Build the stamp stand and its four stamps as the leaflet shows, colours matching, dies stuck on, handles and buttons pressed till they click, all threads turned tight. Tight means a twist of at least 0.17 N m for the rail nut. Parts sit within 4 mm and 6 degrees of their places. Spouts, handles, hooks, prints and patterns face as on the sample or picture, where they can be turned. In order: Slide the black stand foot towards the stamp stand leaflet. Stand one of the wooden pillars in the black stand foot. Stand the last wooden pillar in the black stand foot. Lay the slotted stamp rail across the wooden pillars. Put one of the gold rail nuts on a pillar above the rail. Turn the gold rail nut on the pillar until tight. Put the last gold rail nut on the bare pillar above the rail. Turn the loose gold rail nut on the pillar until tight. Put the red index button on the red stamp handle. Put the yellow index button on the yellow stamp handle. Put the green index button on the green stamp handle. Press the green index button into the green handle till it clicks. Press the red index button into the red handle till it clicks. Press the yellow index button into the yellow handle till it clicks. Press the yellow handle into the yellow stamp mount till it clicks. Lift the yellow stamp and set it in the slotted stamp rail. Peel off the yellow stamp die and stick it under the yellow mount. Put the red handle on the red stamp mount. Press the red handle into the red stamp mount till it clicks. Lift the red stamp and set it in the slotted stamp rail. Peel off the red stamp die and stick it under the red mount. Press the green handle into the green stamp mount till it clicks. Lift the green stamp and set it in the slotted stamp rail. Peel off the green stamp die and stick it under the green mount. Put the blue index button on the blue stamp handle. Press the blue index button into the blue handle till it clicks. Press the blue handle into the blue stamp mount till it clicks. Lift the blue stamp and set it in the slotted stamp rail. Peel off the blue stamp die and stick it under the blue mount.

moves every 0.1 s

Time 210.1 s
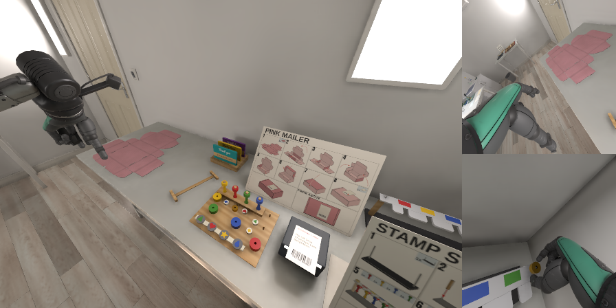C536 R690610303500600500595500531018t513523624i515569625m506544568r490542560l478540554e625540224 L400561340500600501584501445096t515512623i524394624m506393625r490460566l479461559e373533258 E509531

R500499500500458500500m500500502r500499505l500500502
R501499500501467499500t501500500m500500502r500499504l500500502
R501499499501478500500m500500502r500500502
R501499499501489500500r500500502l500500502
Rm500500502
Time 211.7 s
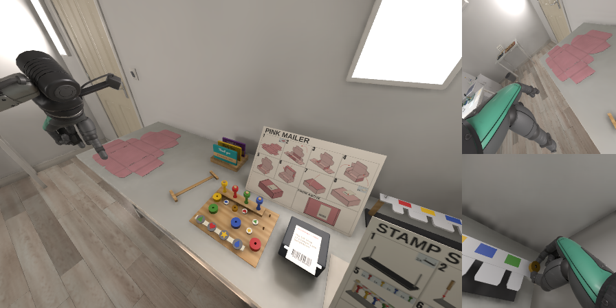C536 R690610303500600500568500573009t515529624i515562625m507544571r490540564l479539557e625540219 L400561340500600501584501445096t515512623i524394624m506393625r490460566l479461559e373533258 E509531

R499500500500518501500t501515496m500500497r500500497l501500497
R499500500500530501500t502515496m500500497r500500497l500500498
R499500500500539500500m500500497r500500497l500500498e500497513
R500500501500544500500
R500500501499547500500t504514496m500500497r500501497l500501498
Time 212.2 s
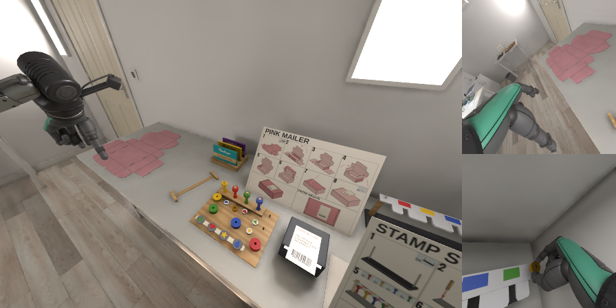C536 R690610303500600501596500526008t513529624i516562626m507544567r490540560l479540554e625540224 L400561340500600501584501445096t515512623i524394624m506393625r490460566l479461559e373533258 E509531

R500501501499548500500
R500501501499546500500m500500497l500501498e489501549
R501501501499538500500t505516496m500501498r499501498
R501501501499527500500
R501501501500515500500
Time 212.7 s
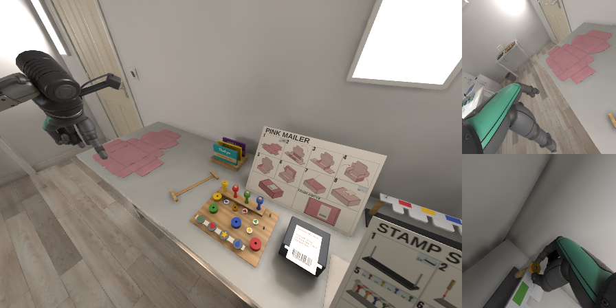C536 R690609302500600500590499457009t512528624i516561625m507545563r490542557l478541551e620541244 L400561340500600501584501445096t515512623i524394624m506393625r490460566l479461559e373533258 E509531

Rt507517495i501487495m500500499r500502499l500501499
R501501501
hold
Rt505512497i501491497
Rt501503499i500497499r500499500
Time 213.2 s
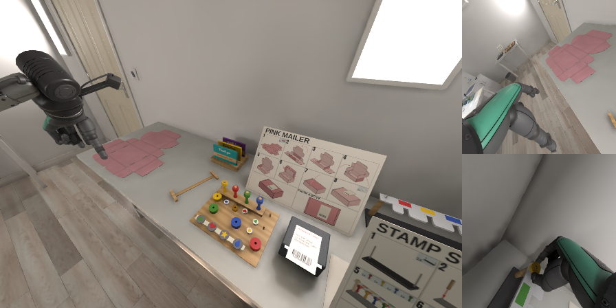C536 R690609302501600500588499452010t513528624i515561625m507545562r490543556l478542550e619541246 L400561340500600501584501445096t515512623i524394624m506393625r490460566l479461559e373533258 E509531

Rt500499500i500501500
Rt500499500
Rt500498500i500502500
Rt500498500i500502500
Rt501495500i500506500m500500502r500499502l500499501
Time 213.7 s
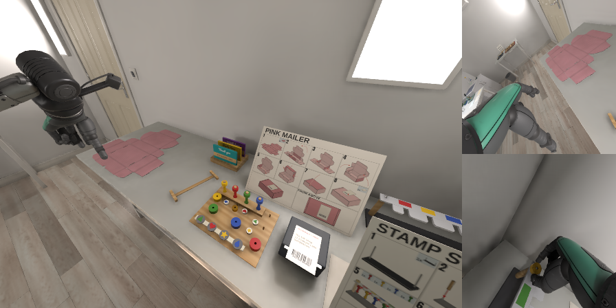C536 R690610303501600500588499452015t512525624i515564625m507545563r490542556l478542550e619541247 L400561340500600501584501445096t515512623i524394624m506393625r490460566l479461559e373533258 E509531

Rt502496500i500506500m500499507r500497503l501498505
Rt502498500m500498507r500499506l500499504
Rm499499507r500499504l501498504
R500500500500499500500m499500505r500500503l501499504
R500500500500493500500t501501500m500500502r500500502l501499504
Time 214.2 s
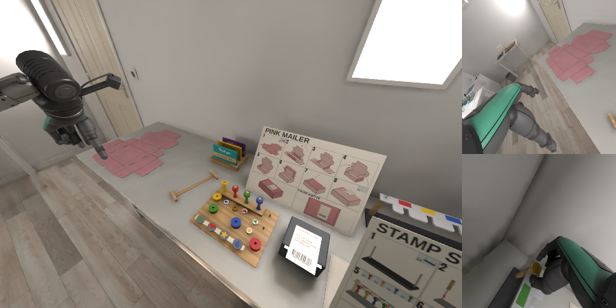C536 R690610303501600500589499454019t514522624i515570625m506543572r490540562l479539557e619541246 L400561340500600501584501445096t515512623i524394624m506393625r490460566l479461559e373533258 E509531

R500500500500484500500m500500502r500500502
R500499499500470500500t501500500m500501502r500500502
R500499499500459500500r500500502l500500501
R500499499500454500500t500501500r500500502
R500498500501452500500
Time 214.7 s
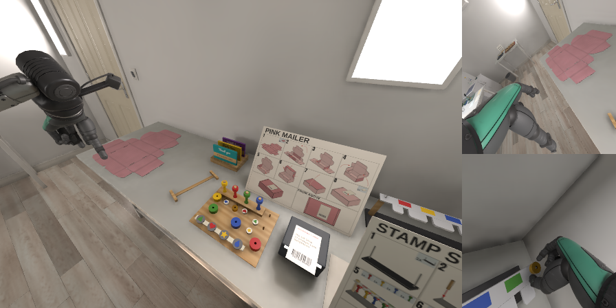C536 R690610303500600499599500515019t515523624i515570625m506544574r490540565l479539559e624540229 L400561340500600501584501445096t515512623i524394624m506393625r490460566l479461559e373533258 E509531

R499499500501453500500
R500499499501455500500
R501499500501463499500
R502499499501473499500
R501499500501485500500
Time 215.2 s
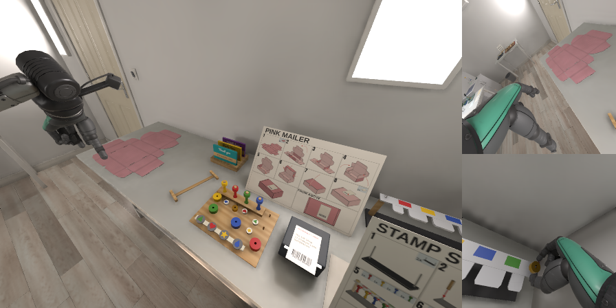C536 R690610303500600500569500572018t515523624i515570625m506544574r490540566l479539559e625540219 L400561340500600501584501445096t515512623i524394624m506393625r490460566l479461559e373533258 E509531

hold
R500500500500499500500
Rt500502500i500498500
Rt500504500i500496500
hold
Rt500504500i500496500
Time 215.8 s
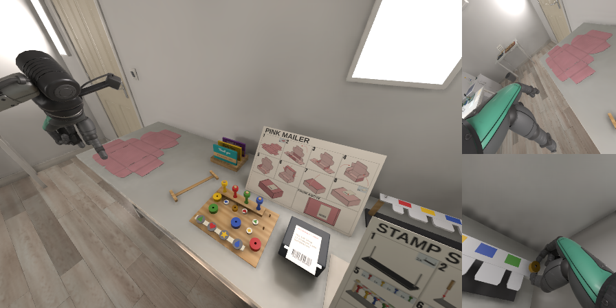C536 R690610303500600500567500574014t515527624i516567625m506544574r490540566l479539559e625540219 L400561340500600501584501445096t515512623i524394624m506393625r490460566l479461559e373533258 E509531

Rt500503500i500496500
Rt500503500i500496500
Rt500499500i499500500
Rt500504499i500495499m500500499r500500499
Rt501508498i501492497m500500497r500500497l501500497
hold
R499499500500501500500t501509498i501491498m500500497r500500497
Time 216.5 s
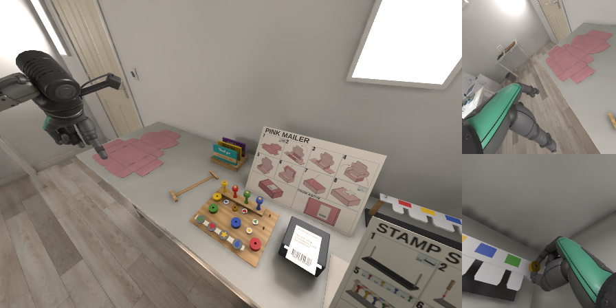C536 R690610303500600500567500574009t515529624i515563625m506544572r490540563l479539557e625540219 L400561340500600501584501445096t515512623i524394624m506393625r490460566l479461559e373533258 E509531

R499499500500506500500m500500497r500500497l501500497
R499499500500514500500t501509498m500500497
R499500500500526501500i501490497m500500497r500500497l500500498
R499500501500535501500t502511497i502489496m500500497r500500497l500500498
R500500501500542500500t503513497i502487496m500500497l500501498e500496521
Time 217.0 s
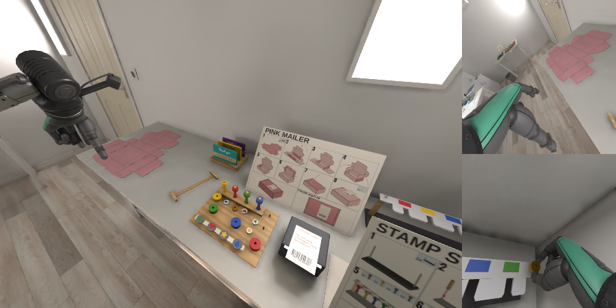C536 R690610302499600500588501547008t514530624i515562625m506544567r491540559l479539554e625540221 L400561340500600501584501445096t515512623i524394624m506393625r490460566l479461559e373533258 E509531

R500500501500546500500t503515496i502486495m500500497r499501498
R500500501499548500500t504515496m500500497l500501499
R500501502499548500500i502488496l500501499
R500501502499541500500m500501498r500501499
R501501501499532500500
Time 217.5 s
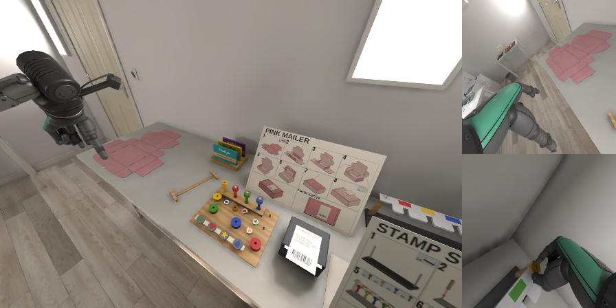C536 R690610302500600500595500469009t511529624i516561625m507544563r490541557l478541552e622540240 L400561340500600501584501445096t515512623i524394624m506393625r490460566l479461559e373533258 E509531

R501501501499520500500t508516495r500502499l500501499
hold
hold
Rt507515496i501490497
Rt503507499i501495499
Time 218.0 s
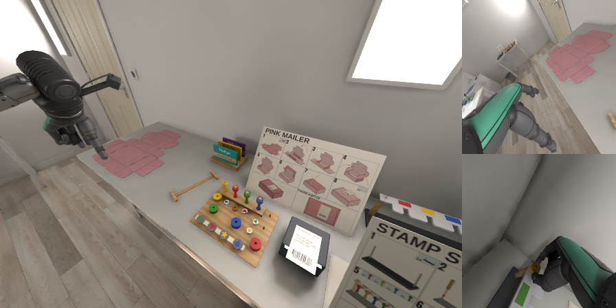C536 R690610303500600500588499452009t512529624i515561625m507545563r490542556l478541551e619542247 L400561340500600501584501445096t515512623i524394624m506393625r490460566l479461559e373533258 E509531

Rt499500500i500501500
Rt500499500i500501500
Rt501499500i500502500
Rt501499500i500502500
Rt501497500i500504500
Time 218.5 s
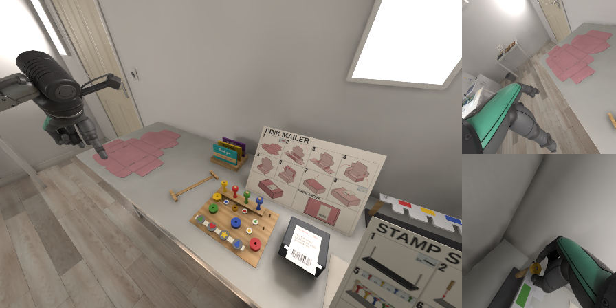C536 R690610303500600500588499452014t510525624i515564625m507545563r490542556l478541551e619542247 L400561340500600501584501445096t515512623i524394624m506393625r490460566l479461559e373533258 E509531

Rt504497500i500505500m500499505r500498504l500499504
Rt505497500i500504500m500499506r500499504l500499503
Rt504499500i500503500m500500506r500500505l501498506
Rm500500506r500499505l500500503
R500500500500495500500t502500500m500500502r500499505l500500503
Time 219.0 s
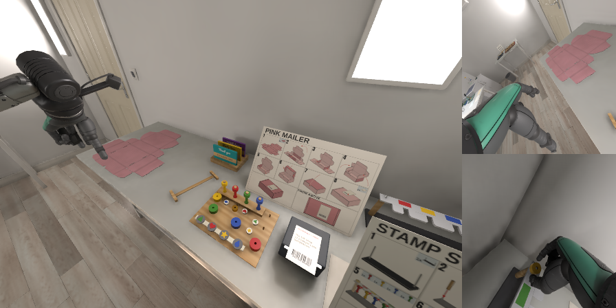C536 R690610303500600499588499453019t515523624i515570625m507544571r490541563l478540557e619542247 L400561340500600501584501445096t515512623i524394624m506393625r490460566l479461559e373533258 E509531

R500500500501489500500m500500502r500499503
R500500500501476500500m500500502r500500502
R500499500500463500500t500500501l501500501
R500499499500455500500
R500499499501452499500t499501500m500500502
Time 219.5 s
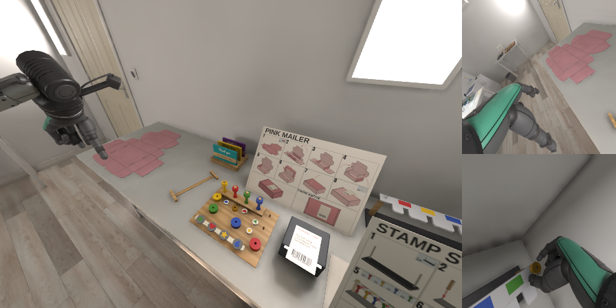C536 R690610303500600499600500509019t516523625i515570625m507544573r490540566l479540558e624540231 L400561340500600501584501445096t515512623i524394624m506393625r490460566l479461559e373533258 E509531

R500499499501452499500l500499501
R500499500500454500500
R501499500500460500500t499500500
R501498500501468499500
R501499499501480499500
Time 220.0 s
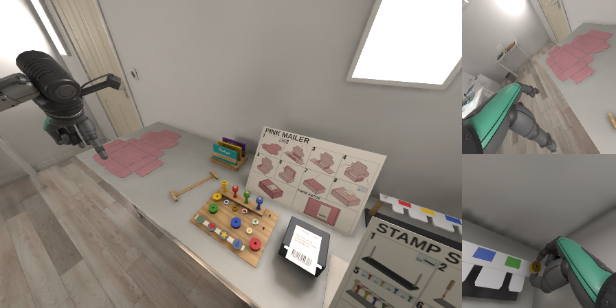C536 R690610303500600500570500571018t515524624i515570625m507544575r490540566l478539559e625540219 L400561340500600501584501445096t515512623i524394624m506393625r490460566l479461559e373533258 E509531

R501499499501491500500
hold
Rt500501500i499501500
Rt500505500i499497500
Rt500505500
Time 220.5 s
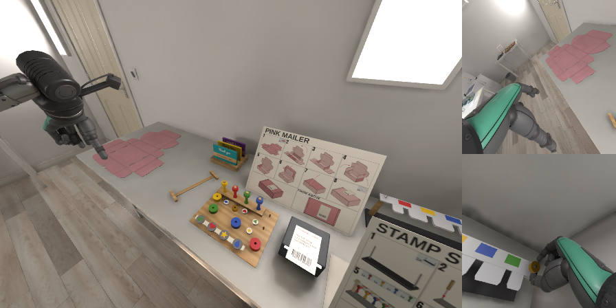C536 R690610303500600500567500574015t515526624i515569625m507544575r490540566l478539559e625540219 L400561340500600501584501445096t515512623i524394624m506393625r490460566l479461559e373533258 E509531

Rt500505500i500496500
Rt500505500i500496500
Rt500499500i500496500
Rt500499500i500496501
Rt500502499i501500500
Rt501509498i501494498m500500499r500500499
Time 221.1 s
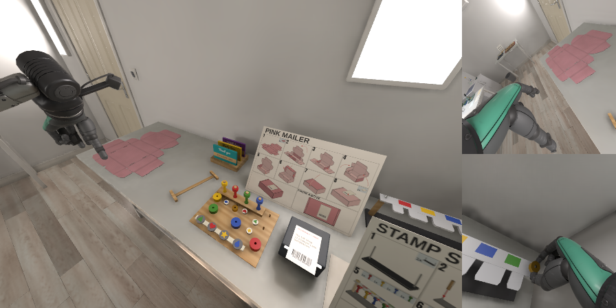C536 R690610303500600500567500574011t515528624i515564626m507544575r490540566l478539559e625540219 L400561340500600501584501445096t515512623i524394624m506393625r490460566l479461559e373533258 E509531

Rt501515496i502489496m500500497r500500497l501500497
Rt501517495i502486495
R500500500500504500500m500500497r500500497
R500500501500511500500m500500497r500500497l501501497
R499500501500521501500m500500497
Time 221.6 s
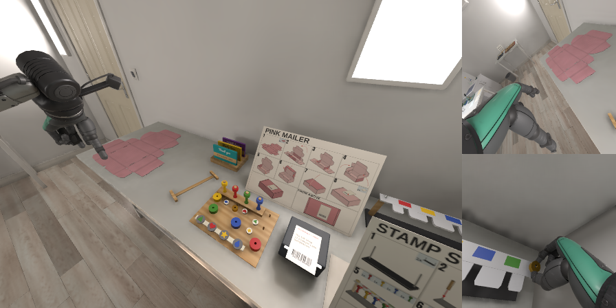C536 R690610303500600500575500566008t514530624i516563625m507544570r490540561l479540555e625540219 L400561340500600501584501445096t515512623i524394624m506393625r490460566l479461559e373533258 E509531

R499500501500532501500t503516496m500500497r500500497l500500498
R500500501500540500500m500500497r500500497l500500498e500497516
R500500501500545500500
R501500501499547500500t505516495m500500497r500501498l500501498
R501501501499548500500e492499547
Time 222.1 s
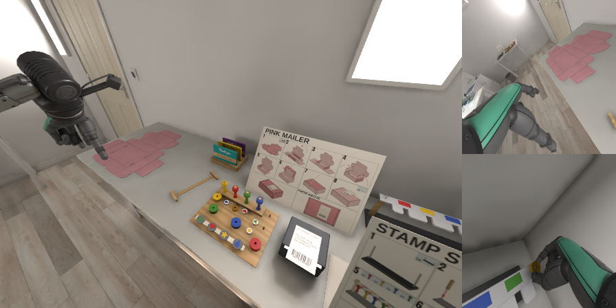C536 R690610303500600500600500497009t513530624i516562624m507544566r490541558l479540552e624540229 L400561340500600501584501445096t515512623i524394624m506393625r490460566l479461559e373533258 E509531

R501501501499545500500i501488497m500500497l500501499
R501501501499536500500m500501498r499501499l500501499
R501501501499524500500
R501501500500512500500
Rt507518495i502489496r500502499
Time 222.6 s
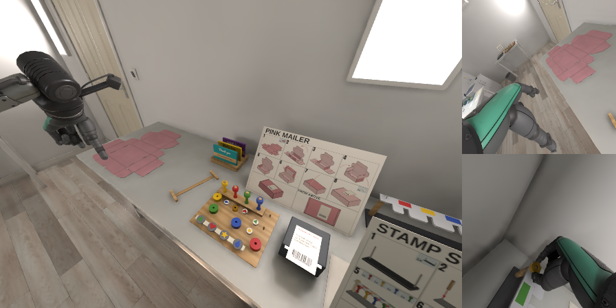C536 R690610303500600500588500453009t512529624i515562625m507545563r490542557l478541551e619541246 L400561340500600501584501445096t515512623i524394624m506393625r490460566l479461559e373533258 E509531

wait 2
Rt504511497i501493498
Rt500502500i500499500r500499500
Rt500499500i500501500
Rt500499500i500501500
Rt501499500i500502500
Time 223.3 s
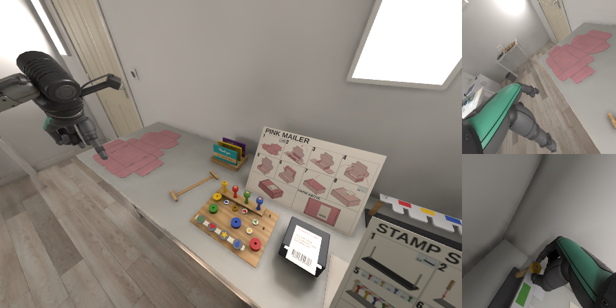C536 R690610303500600500588500453012t512527625i516563625m507545563r490542556l478541551e619541246 L400561340500600501584501445096t515512623i524394624m506393625r490460566l479461559e373533258 E509531

Rt501498500i500503500
Rt502496499i500505500m500499503r500499502l500499501
Rt503496499m500499506r500499504l500499503
Rt503497500i500503501m499500506l501497504
Rt501500501m499500506r500499506l501499505
